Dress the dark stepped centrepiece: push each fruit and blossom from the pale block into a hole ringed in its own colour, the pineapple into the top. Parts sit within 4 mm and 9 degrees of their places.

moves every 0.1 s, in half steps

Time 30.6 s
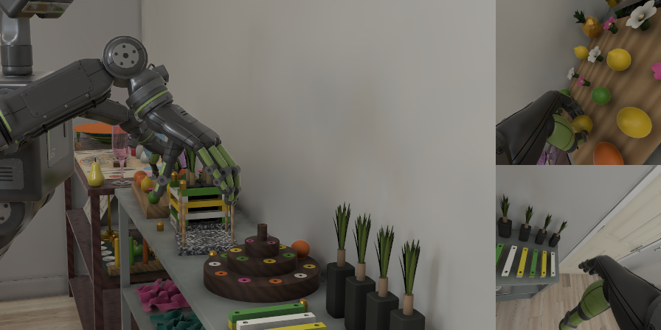C511 R481565529499600500597501474096t515488623i521606624m504606625r487607622l472604602e392548513 L440625848497593536400497501027t515474624i524432625m505432625r490460561l479460555e373555779

L502468500500500500500t503470489i498515495m501515494l500499498
L502458498t503473491i498513496m500513495r500499497l500499498
L504442488500502500500t502475492i498512497m499512496l500499498
L508430472500506500500t502477493i498511497m500511496
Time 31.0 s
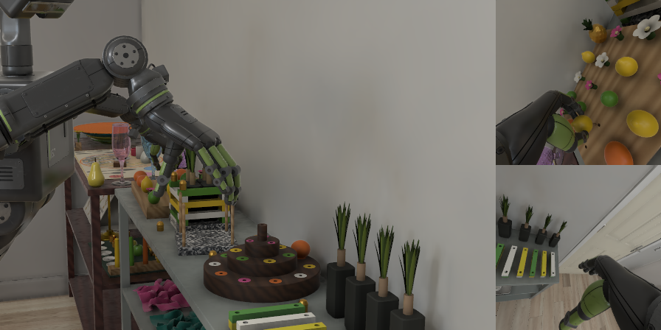C511 R481565529499600500597501474096t515488623i521606624m504606625r487607622l472604602e392548513 L441617848498593536400497501028t515474624i524432625m506432625r490459557l478459552e371553778

L515420454500512500500t502478493r499499499l500499499e466484491
L523416436500516500500t502479494m500510496e466486491
L527418424498516500500t502477493m499511496r500499499
L529422418498516500500t503474491i498513496m499512495r500498499
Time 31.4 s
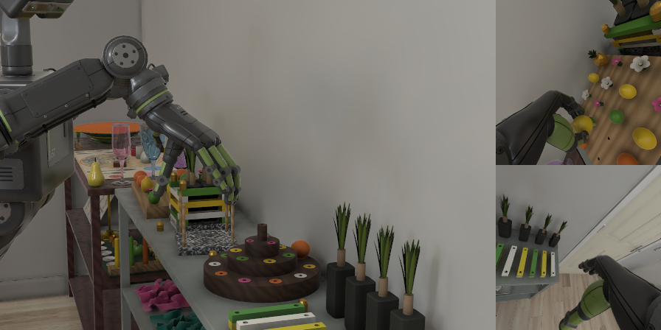C511 R481565529499600500597501474096t515488623i521606624m504606625r487607622l472604602e392548513 L444602838501593536401497510028t515475624i524432625m506432625r490459557l478458551e364549776

L529426418500516500500t503473491
L531430417500516500500t503472490i498514496m500513495
L534432413498518500500t503470490i498515496m500514495
L534434413498518500500t503470489
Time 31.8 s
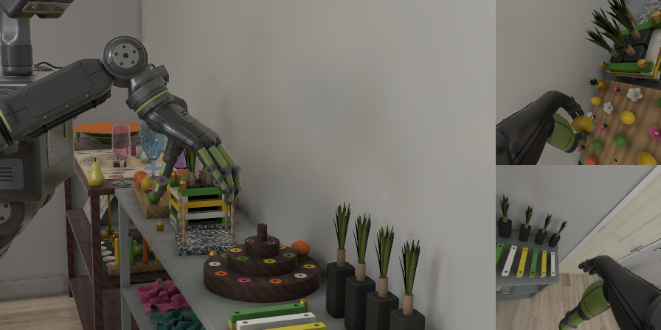C511 R481565529499600500597501474096t515488623i521606624m504606625r487607622l472604602e392548513 L452584818506593536403497524028t515474624i523432625m505432625r490457556l478458551e361545775

L534436411498516500500
L534438409500516502500t503472490i498514496
L534440407500518500500
L536444407498518500500t502474491m500513495e530504511
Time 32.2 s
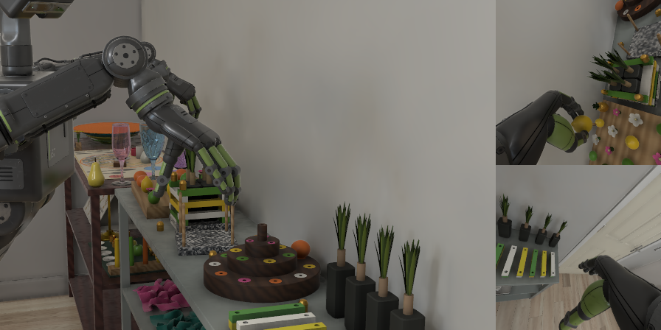C511 R481565529499600500597501474096t515488623i521606624m504606625r487607622l472604602e392548513 L459571798510593535407497536028t515474624i523431625m505432625r490457556l478458551e363543776

L536446407498516500500i499513496
L536450405498516500500t502475492m500512495
L536460401500516500500
L538468399500516500500
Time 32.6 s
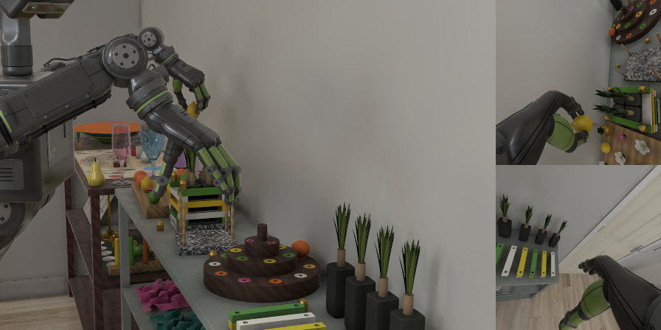C511 R481565529499600500597501474096t515488623i521606624m504606625r487607622l472604602e392548513 L467561777514593534412497547028t515474624i524432625m505432625r490457556l478458551e373544779

L540482397498516500500
L542494397498516500500
L544510397500516500500
L546520401500516500500
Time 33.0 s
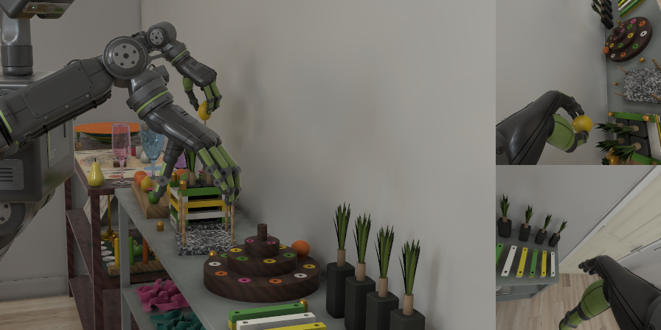C511 R481565529499600500597501474096t515488623i521606624m504606625r487607622l472604602e392548513 L476559755518593532418496557028t515474624i524432625m505432625r490457556l478458551e388545781

L548528403498516500500
L550532403498516500500
L550534405500516500500
L550534405500516498500e590516484
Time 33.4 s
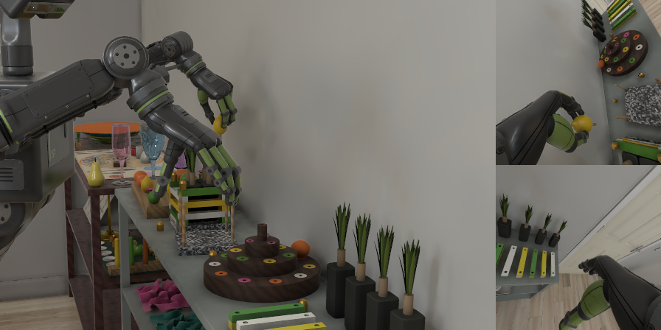C511 R481565529499600500597501474096t515488623i521606624m504606625r487607622l472604602e392548513 L488566735521593529425496566028t515474624i524432625m505432625r490457556l478458551e406549779

L550534405500516498500e586516475
L550532405500516498500
L550532409500516500500
L552532409498516500500
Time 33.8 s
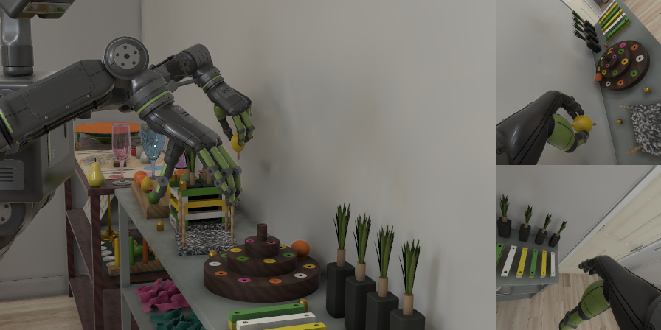C511 R481565529499600500597501474096t515488623i521606624m504606625r487607622l472604602e392548513 L498572716524593527432496573028t515474624i524432625m505432625r490457556l478458551e426553772

L552532409498516500500
L552532409500516498500
L552534409500516498500
L550534411500514498500e565516437
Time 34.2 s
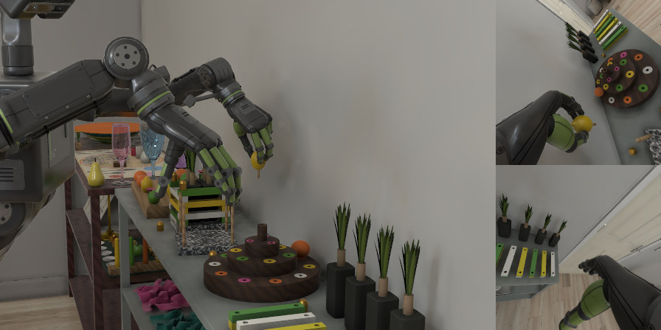C511 R481565529499600500597501474096t515488623i521606624m504606625r487607622l472604602e392548513 L512581694527593523442496582028t515474624i524432625m505432625r490457556l478458551e443558760

L550536411500514498500e559516435
L552536411498516498500e555516431
L552540411498516498500
L552540413500514498500
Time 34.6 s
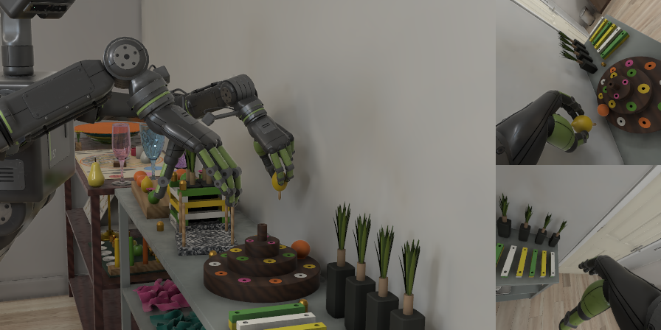C511 R481566529499600500597501474096t515488623i521606624m504606625r487607622l472604602e392548513 L523589674530593520452496588028t515474624i524432625m505432625r490457556l478458551e456561745

L549546415500514498500
L549548419498516498500
L543552427498514498500
L537556437500512498500
